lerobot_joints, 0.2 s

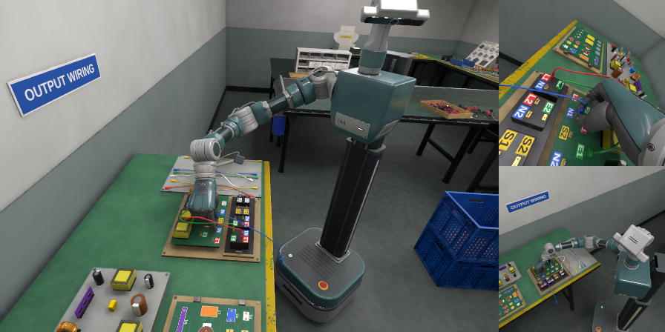R joints 58 29 -56 74 75 -59 -10, 648 -32 850, -8 17 -98, 72 70 6, 0, tips 16 36 124, 17 55 125, 6 45 63, -10 43 56, -22 42 51. Torso joints 654. Base. Camera 942 457 1425, -55 -64 -54, -78 62 5
{"j1.pos": 58.2, "j2.pos": 28.7, "j3.pos": -56.0, "j4.pos": 73.9, "j5.pos": 75.2, "j6.pos": -58.8, "j7.pos": -10.0, "grip.pos": 0, "thumb_x.pos": 15.9, "thumb_y.pos": 35.9, "thumb_z.pos": 124.3, "index_x.pos": 16.6, "index_y.pos": 55.1, "index_z.pos": 124.7, "middle_x.pos": 6.3, "middle_y.pos": 45.2, "middle_z.pos": 62.7, "ring_x.pos": -10.3, "ring_y.pos": 43.1, "ring_z.pos": 56.1, "little_x.pos": -21.9, "little_y.pos": 41.8, "little_z.pos": 50.9, "t1.pos": 654.0, "forward.pos": 0.0, "left.pos": 0.0, "turn_left.pos": 0.0}

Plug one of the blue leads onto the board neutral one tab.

{"j1.pos": 57.8, "j2.pos": 28.4, "j3.pos": -56.0, "j4.pos": 72.7, "j5.pos": 76.0, "j6.pos": -58.8, "j7.pos": -12.0, "grip.pos": 0, "thumb_x.pos": 17.9, "thumb_y.pos": 59.9, "thumb_z.pos": 114.7, "index_x.pos": 20.4, "index_y.pos": 33.8, "index_z.pos": 114.4, "middle_x.pos": 6.3, "middle_y.pos": 45.2, "middle_z.pos": 62.6, "ring_x.pos": -10.6, "ring_y.pos": 42.7, "ring_z.pos": 55.7, "little_x.pos": -21.5, "little_y.pos": 41.7, "little_z.pos": 50.9, "t1.pos": 653.7, "forward.pos": 0.0, "left.pos": 0.0, "turn_left.pos": 0.0}
